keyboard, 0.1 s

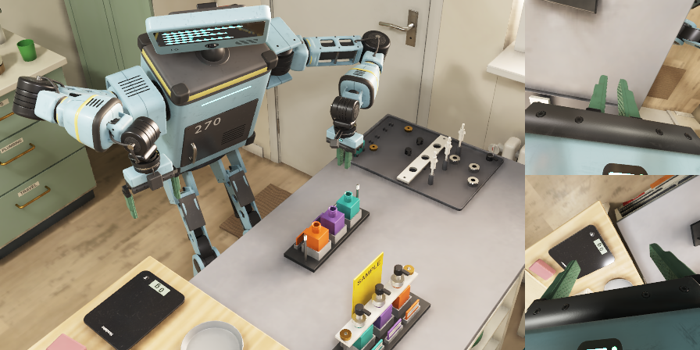R -332 1038 1185, 0 100 0, 83 0 55, 110. L 190 1274 1612, 0 100 -1, -76 1 66, 18. Base. Camera 1362, -4 63 78, 100 6 0

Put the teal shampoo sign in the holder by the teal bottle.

L> d10 f1 w22 e1
